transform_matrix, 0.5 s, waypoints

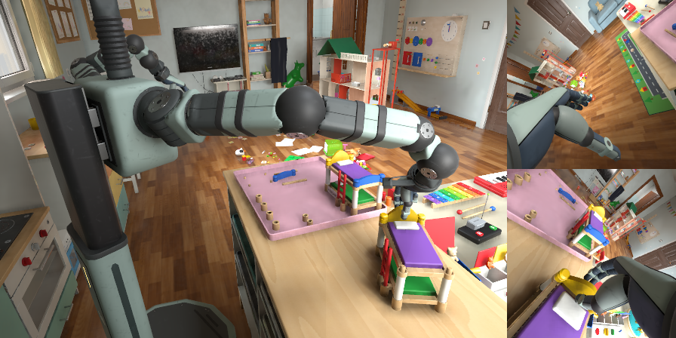R 437 -586 134, 0 3 -100, 78 63 2, 24, tips 13 21 105, 19 58 106, 5 57 105, -8 33 53. L 396 347 284, -1 0 -100, -100 0 1, 81, tips 13 10 103, 18 -89 104, 3 -89 105, -11 -90 102. Base. Camera -256 -857 572, 59 69 -42, 74 -67 -6
right matrix: -0.629 0.778 -0.003 0.437 0.777 0.628 0.030 -0.586 0.025 0.016 -1.000 0.134; gripper: 0.024; thumb: 0.013 0.021 0.105; index: 0.019 0.058 0.106; middle: 0.005 0.057 0.105; ring: -0.008 0.033 0.053
left matrix: -0.001 -1.000 -0.008 0.396 -1.000 0.001 0.002 0.347 -0.002 0.008 -1.000 0.284; gripper: 0.081; thumb: 0.013 0.010 0.103; index: 0.018 -0.089 0.104; middle: 0.003 -0.089 0.105; ring: -0.011 -0.090 0.102
base: 0.000 0.000 0.000

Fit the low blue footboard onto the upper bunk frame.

right matrix: -0.629 0.778 -0.004 0.437 0.777 0.628 0.030 -0.586 0.026 0.016 -1.000 0.172; gripper: 0.025; thumb: 0.013 0.020 0.105; ring: -0.008 0.033 0.055
left matrix: 0.000 -1.000 -0.001 0.396 -1.000 0.000 0.001 0.347 -0.001 0.001 -1.000 0.284
